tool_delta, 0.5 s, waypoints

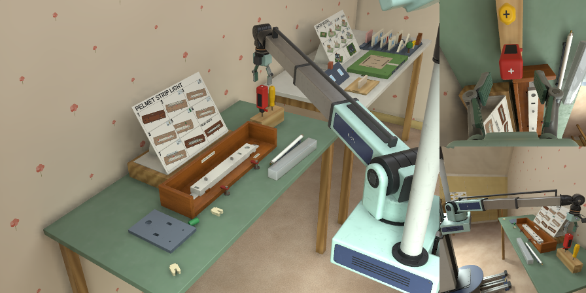R 154 851 2049, 0 100 0, 77 0 -64, 66. Base. Camera 1107, -3 50 86, 100 5 0

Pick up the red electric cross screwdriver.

R500498528500500500499 B499500500
